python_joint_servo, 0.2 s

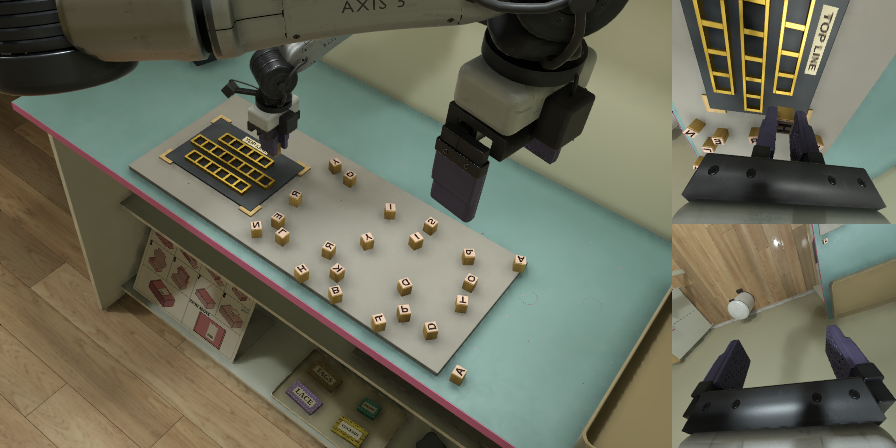R joints 113 4 -98 57 112 -97 53, 607 6 688, 0 0 -100, 0 100 0, 94. L joints 3 61 -110 117 -18 -58 119, -53 308 90, 0 0 -100, -16 99 0, 19. Torso joints 731. Base. Camera 825 -394 1082, -47 48 -74, 67 74 6
right.servo_j([1.965, 0.075, -1.708, 0.997, 1.959, -1.697, 0.919])
right.gripper.move(0.094)
left.servo_j([0.055, 1.069, -1.923, 2.037, -0.306, -1.010, 2.068])
left.gripper.move(0.019)
torso.move(0.731)
base.move(0.000, 0.000, 0.000)

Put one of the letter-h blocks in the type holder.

right.servo_j([1.965, 0.074, -1.708, 0.995, 1.958, -1.697, 0.918])
left.servo_j([0.010, 1.039, -1.926, 1.998, -0.347, -1.010, 2.115])
left.gripper.move(0.000)
